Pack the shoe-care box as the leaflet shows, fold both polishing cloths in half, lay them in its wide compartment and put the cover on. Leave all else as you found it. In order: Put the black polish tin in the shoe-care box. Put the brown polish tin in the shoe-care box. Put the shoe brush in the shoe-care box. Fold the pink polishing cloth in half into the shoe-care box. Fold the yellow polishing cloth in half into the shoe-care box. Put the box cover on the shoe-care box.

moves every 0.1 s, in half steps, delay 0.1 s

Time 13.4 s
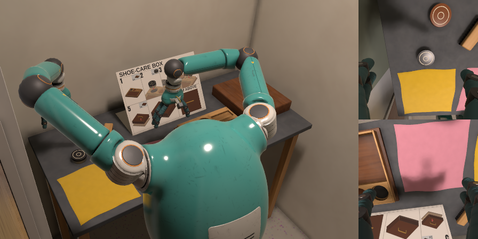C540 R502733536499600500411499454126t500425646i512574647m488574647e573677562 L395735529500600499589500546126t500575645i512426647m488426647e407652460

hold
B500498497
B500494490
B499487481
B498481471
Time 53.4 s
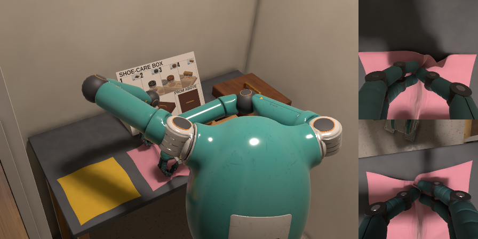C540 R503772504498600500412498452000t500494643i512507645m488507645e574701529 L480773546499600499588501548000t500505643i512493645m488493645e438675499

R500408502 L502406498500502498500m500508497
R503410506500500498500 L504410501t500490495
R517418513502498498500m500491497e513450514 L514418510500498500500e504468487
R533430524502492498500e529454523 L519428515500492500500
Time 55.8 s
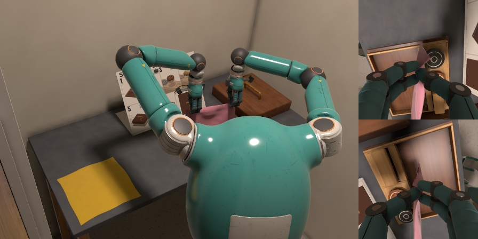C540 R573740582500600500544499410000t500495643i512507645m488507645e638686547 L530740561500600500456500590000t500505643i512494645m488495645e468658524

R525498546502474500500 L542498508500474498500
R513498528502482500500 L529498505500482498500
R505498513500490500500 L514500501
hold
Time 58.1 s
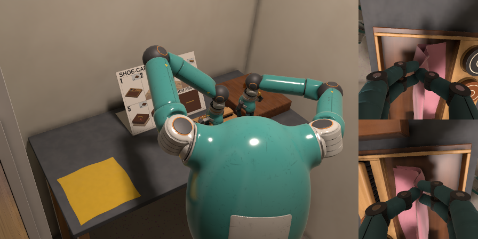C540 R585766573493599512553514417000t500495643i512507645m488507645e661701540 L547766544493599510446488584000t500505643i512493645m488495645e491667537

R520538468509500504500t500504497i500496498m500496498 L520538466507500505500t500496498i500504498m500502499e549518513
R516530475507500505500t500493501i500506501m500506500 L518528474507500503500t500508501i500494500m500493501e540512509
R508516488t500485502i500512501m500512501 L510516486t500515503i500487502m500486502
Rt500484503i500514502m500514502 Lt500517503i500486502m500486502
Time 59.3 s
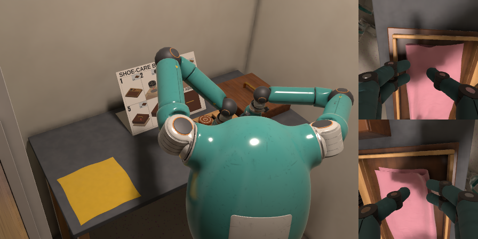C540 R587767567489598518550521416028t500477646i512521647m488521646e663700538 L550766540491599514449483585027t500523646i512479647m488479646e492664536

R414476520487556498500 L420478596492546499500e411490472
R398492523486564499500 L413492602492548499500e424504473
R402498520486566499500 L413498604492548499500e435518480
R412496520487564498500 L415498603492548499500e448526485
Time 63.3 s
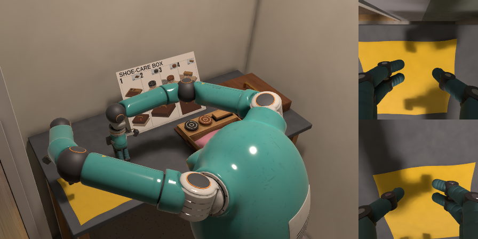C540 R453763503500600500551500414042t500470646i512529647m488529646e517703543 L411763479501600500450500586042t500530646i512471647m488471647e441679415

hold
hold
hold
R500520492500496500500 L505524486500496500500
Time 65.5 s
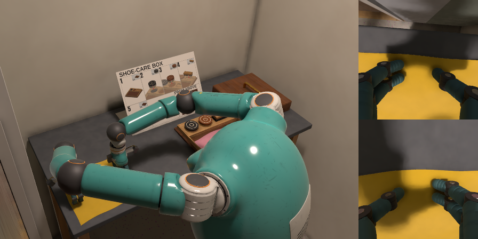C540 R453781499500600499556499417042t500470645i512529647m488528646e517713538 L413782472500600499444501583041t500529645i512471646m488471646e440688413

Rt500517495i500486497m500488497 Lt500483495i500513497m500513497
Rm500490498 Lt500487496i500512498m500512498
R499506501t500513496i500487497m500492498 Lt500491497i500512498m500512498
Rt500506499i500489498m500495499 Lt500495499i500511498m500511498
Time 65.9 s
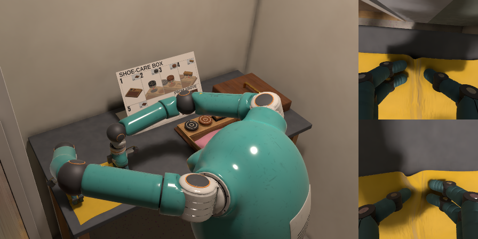C540 R453782498501600498556498417018t500485641i512523645m488517644e517714538 L414783471501600498444502583019t500514641i512477644m488479645e440688414

R496506504t500502501i500491499m500497500 Lt500497500i500509499m500508499
R499500501500500500500t500499502i500495500m500499501 L499502501500500500500t500512505i500499503m500493503
R499500501t500500502i500495500m500499501 Lm500491503
Rt500501501i500495500m500498501 Lt500512504i500495503
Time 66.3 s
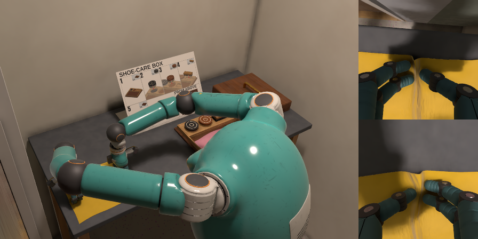C540 R453782499501600498556498417010t500488642i512515644m488514644e517714538 L413783472501600498444502583020t500518644i512480645m488482645e440688414

Rt500503500i500495500m500497500 Li500495503m500495502
Ri500495500m500496500 Lt500505501m500496501
Rt500501500i500496500m500498500 Lt500504501i500494502
Rt500498501i500498500m500500501 Lt500503501
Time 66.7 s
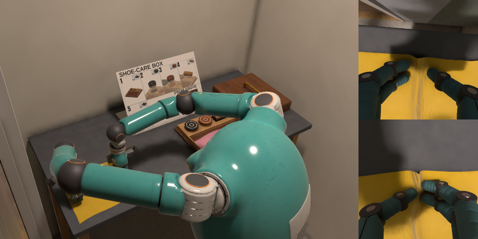C540 R453782499501600498556498417005t500490642i512513645m488511644e517714538 L413782472500600498444502583027t500523645i512480647m488478647e440688414

Rt500497502i500499500m500502501
R499504501 Lt500502501i500493502
R499510501t500496502i500501501m500503501 L500510497
R499512501t500495502i500502501m500504501 L500512497t500501501i500498501
Rt500493503i500503502m500505502 Lt500494499i500504499m500505499
Ri500504502m500506502 Lt500488496i500509497m500509497
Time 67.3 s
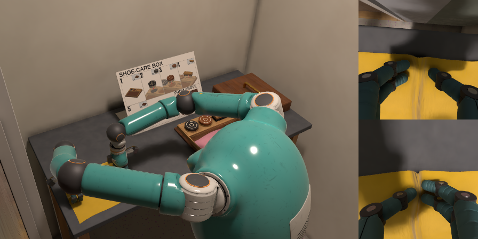C540 R453782499501600498556498417007t500489643i512513645m488512645e517714537 L413782472500600498444502583028t500524646i512480646m488477646e440688414

R499510501t500491503i500505502m500506502 Lt500485495i500512497m500512497
Rt500492503i500504502 Lt500487495i500512497m500511497
Rt500491504m500506503 L497508503t500492497i500511498m500509498
R499508501t500494503m500504502 Lt500495498i500512497m500506498
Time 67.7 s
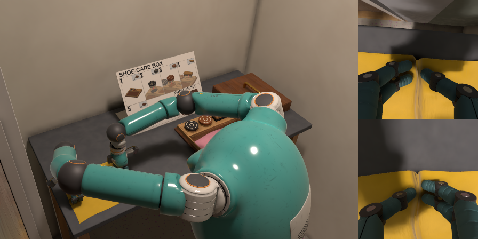C540 R453782499501600498556498417008t500488643i512513645m488513645e517714537 L414783471501600497444503583005t500508640i512484645m488489643e440688414

Rt500501500i500499500m500499500 Lt500496499m500504499
Rt500507497i500494498m500494498 Li500512498m500503500
Rt500509497i500492498m500493498 Lt500499501i500508499m500502501
Rt500509496i500492497m500492497 Lt500498500i500509499m500503500
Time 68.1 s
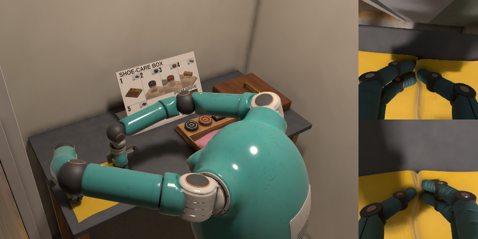C540 R453782498501600498556498417001t500493642i512511645m488511645e517714538 L414783471501600497444503583000t500507640i512488644m488491644e440688414

Rt500507497i500492497m500492497 Lt500496499i500510498m500504499
R497508506t500505498i500493498m500493498 Lt500497499
Rt500503499i500495499m500495499 Lt500499500i500508498m500502499
R497510506t500501500i500496499m500496499 Lt500501501i500506499m500501500
Ri500497500m500497500 L497510503t500503502i500505500m500499501
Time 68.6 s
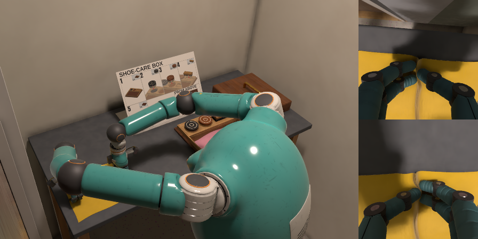C540 R453782498501600498556498417000t500495642i512509644m488508644e517714537 L414783471500600498444502583002t500508643i512488645m488491645e440688414

Ri500496499m500496499 Lt500501501
Rt500505498i500493498m500494498 Lt500495499i500510498m500504499
Rt500506498i500492498m500493498 Lt500492496i500512496m500507497
Rt500507497m500492497 Lt500492496i500512496m500507497
Rt500507497 Lt500492496i500513496m500507497
Ri500491497m500492497
hold
Rt500508496
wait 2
R496484504 L496482504
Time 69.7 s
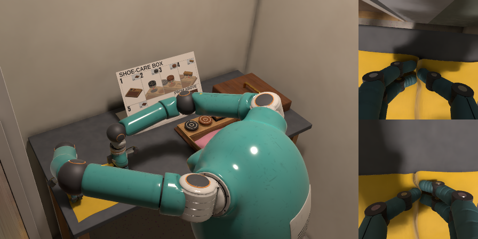C540 R453782498501600498556498417000t500496642i512509645m488508644e517714537 L414783471501600497444503583000t500507642i512489645m488492644e440688414

R496454504 L496452504
R497422500501500501500m500492497 L499420501503502500500t500491496m500508497
R501408499i500492497m500492497 L504406498
R501404499 L504402498503500500500
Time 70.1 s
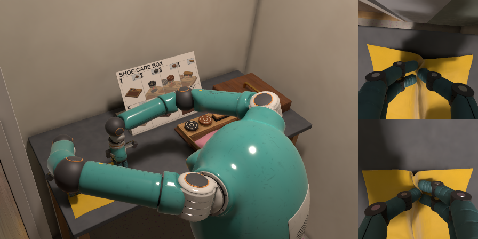C540 R453767499500600499556499417000t500495642i512508645m488507645e516706540 L413767472500600499444501583000t500508643i512492645m488491645e440679410

R504408504501500499500 L507406504
R516414521503498500500m500492497 L520414516501498499500
R531424537501496499500i500492497 L539424531500494500500
R549446559500490500500e539470561 L561444549500490500500e511460526
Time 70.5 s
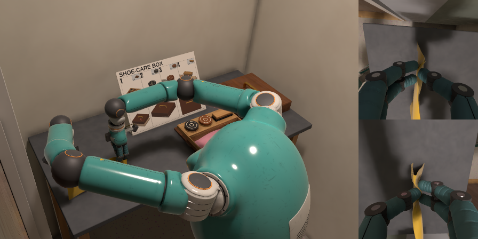C540 R455749502500600500557500418000t500495642i512507645m488507645e518697546 L416750474500600501443500582000t500508643i512492645m488491645e442669407

R561470576500486500500t500509496e557482574 L576468559501486499500e513468539
R565486582500484497500i500491496e566494575 L583484563500484497500
R565492582500484497500e571496571 L582490565499486499500
R568494582499484499500m500491496 L583492566500486500500
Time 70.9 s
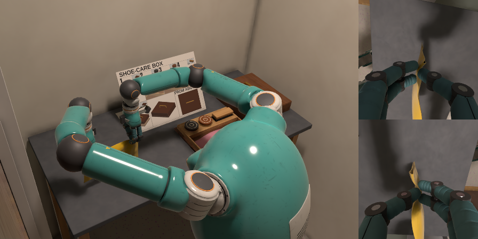C540 R470742521500600501566500425000t500495642i512507645m488507645e532694562 L435742489500600500434500575000t500508643i512492645m488491645e445663418

R567492584500486500500 L586492566500484500500
R567490584501486499500 L586492566500484497500
R567492581500484497500 L583492566500486497500
R567492581499484499500 L583492566500486500500
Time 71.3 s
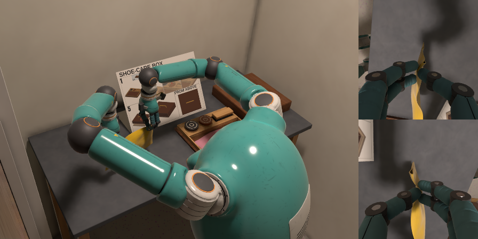C540 R485740539500600501575501433000t500495642i512507645m488507645e551693574 L454740504501600500426500567000t500508643i512492645m488491645e450661432

R564494581499486499500 L584492565500486500500
R561492578501486499500 L582492562501486499500
R558492570501486499500 L574492558501486499500
R543494554500490500500 L557494545500490500500e539494550
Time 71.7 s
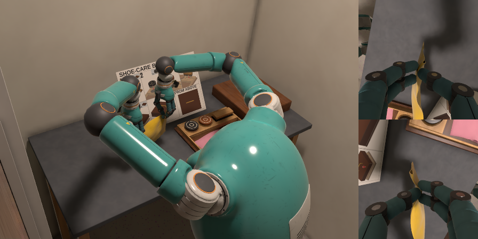C540 R497738555500600501581501441000t500495642i512507645m488507645e569690580 L470738516500600501420500559000t500508643i512492645m488491645e458660446

R528498534500494500500 L538498530500494500500e530494533
R513500518 L516498515
L503502503
hold
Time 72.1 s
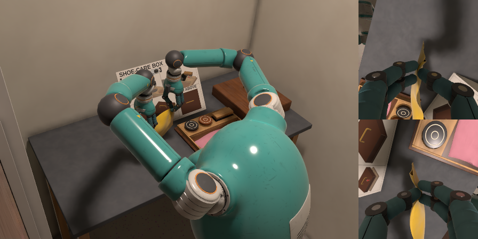C540 R503738561500600501583501444000t500495642i512507645m488507645e575689581 L477737522500600501417500556000t500508643i512492645m488491645e462659451

hold
hold
hold
hold
L500502500
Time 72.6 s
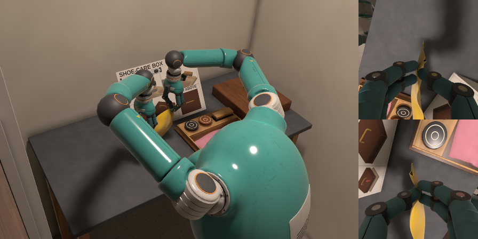C540 R503738561500600501583501444000t500495642i512507645m488507645e575689581 L477737522500600501417500556000t500508643i512492645m488491645e462659451

hold
hold
B500499498
B499495488
B497488472
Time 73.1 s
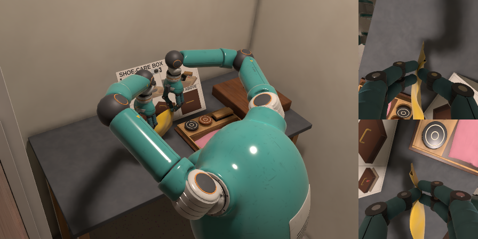C540 R504738562500600501582501443000t500495642i512507645m488507645e577689581 L478738523500600501418500557000t500508643i512492645m488491645e463659453

B496481456
B495475444
R503500502 B494472436
B493471433
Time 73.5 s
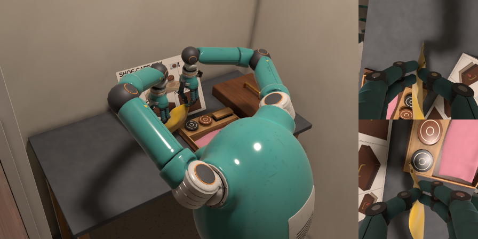C540 R528738575500600501574501432000t500495642i512507645m488507645e606689584 L496738540501600501427500568000t500508643i512492645m488491645e473659476

B493472434
B494475440
B495479450
B496485464
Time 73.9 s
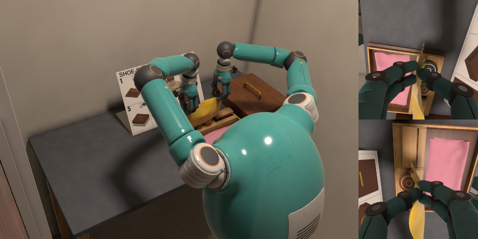C540 R566738588500600501558501418000t500495642i512507645m488507645e640689581 L528738560500600500442500582000t500508643i512492645m488491645e489659499

B498492480
hold
hold
hold
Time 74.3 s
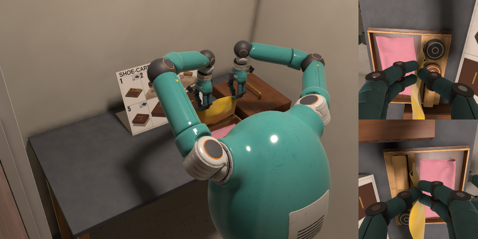C540 R572738589500600501555501416000t500495642i512507645m488507645e646689579 L533738563500600501445500584000t500508643i512492645m488491645e492659503

hold
hold
hold
hold
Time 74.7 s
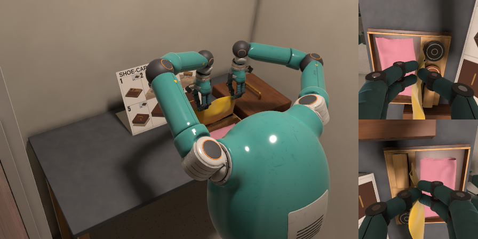C540 R572738589500600501555501417000t500495642i512507645m488507645e646689579 L533738563501600501445500584000t500508643i512492645m488491645e492659503

hold
hold
hold
hold
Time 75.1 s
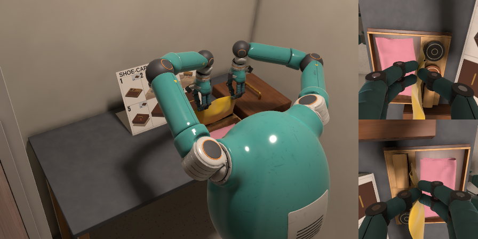C540 R572738589500600501555501417000t500495642i512507645m488507645e646689579 L533738563501600501445500584000t500508643i512492645m488491645e492659503

hold
hold
hold
hold
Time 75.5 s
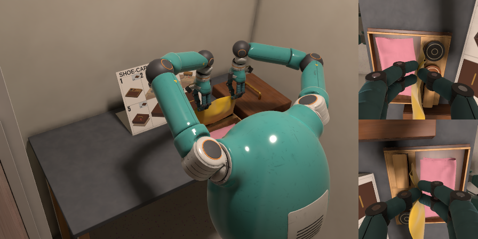C540 R572738589500600501555501417000t500495642i512507645m488507645e646689579 L533738563501600501445500584000t500508643i512492645m488491645e492659503

hold
hold
R512510491 L512514491
R523524483498502499500 L523532483499500502500
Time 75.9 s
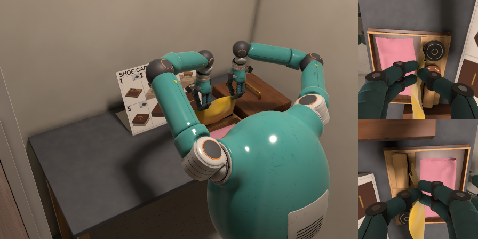C540 R572738589500600501555501417000t500495642i512507645m488507645e647689579 L533738563501600501445500584000t500508643i512492645m488492645e492660503

R524544481 L523548483
R520556482499500502500 L517558483
R519558473503500503500 L517558472504500501500
R522550463507500505500 L525550462507500505500
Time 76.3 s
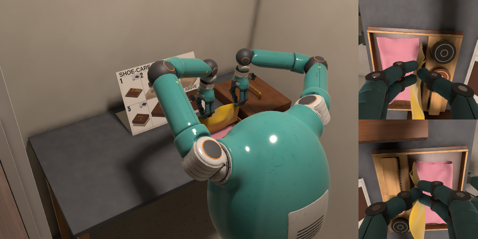C540 R578750584499600501554501416000t500495642i512507645m488507645e653693577 L538751557499600501445499584000t500508643i512492645m488492645e493663505

R528544457507500505500 L528544457507500505500
R528544457507500505500 L529544455507500505500
R528546459507500505500 L528546457507500505500
R526548458509500505500 L528548457507500505500
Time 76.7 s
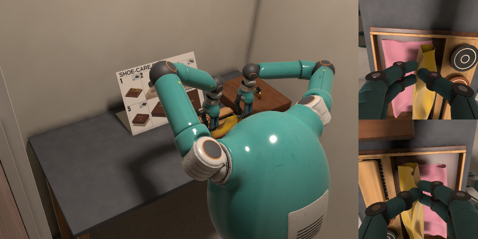C540 R583760574495600507554508416000t500495642i512507645m488507645e661695574 L545761548495600507446492584000t500508643i512492645m488492645e497662506

R526550458509500505500 L528550457509500505500
R525548462509500505500 L526548458509500505500
R522540470507500505500t500503498i500496498m500497498 L521542465507500505500t500496498i500505498m500504499
R515530476505500504500t500492501i500506500m500506500 L516532474505500504500t500506501i500495500m500495501
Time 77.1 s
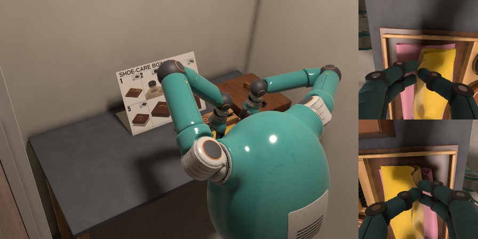C540 R588769567492599513554515417000t500495642i512507645m488507645e666698571 L550770540492599512446485583000t500508643i512492645m488492645e504664509

R509516486t500485503i500512502m500512502 L509516486504500501500t500512503i500489501m500489502
Rt500483503i500513502m500514502 Lt500514502i500487501m500488501
R500502500500500500500t500489502m500510501 L499500502t500509502i500491501m500492501
Ri500504500m500504500
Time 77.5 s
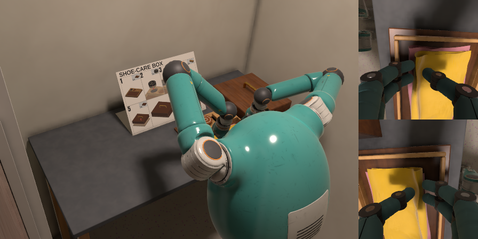C540 R590772565490598515553518417020t500481645i512518646m488518646e668699570 L551773537491599515446483583020t500519645i512482646m488482646e505664510

Rm500501500
R500494500 L500496500
R500472500 L500472500
R499444502 L500440500e496454482
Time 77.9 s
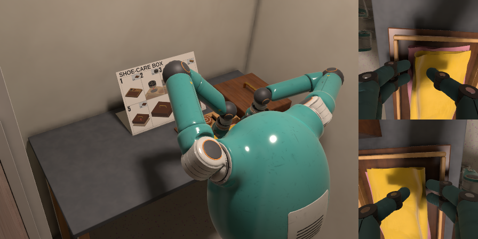C540 R590770565490598515553517417024t500479645i512520646m488520646e668698570 L551771537491599515446483583024t500521646i512480646m488480647e505663509

R501412509 L498404499
R505394521500504500500t500496500i500504500m500504500 L492382497t500503500i500497500m500497500
R510414548497528501500 L464388489496500499500
R514448578494552500500 L430410483491500497500m500497500
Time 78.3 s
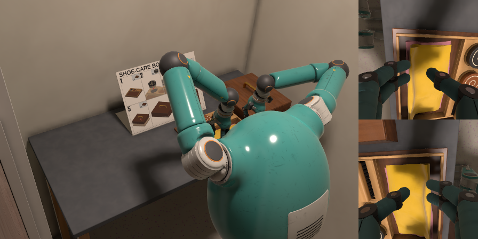C540 R591750570491598515546518413029t500476645i512522646m488522646e671685568 L548747536491599514446483583027t500523646i512478646m488479647e498648500

R518478602491564501500 L396450477488500493500
R523494617491568501500 L375484474488500493500
R527500625493568502500 L378500472488500493500e405514427
R526500627495564502500 L394500474488500493500e427512433
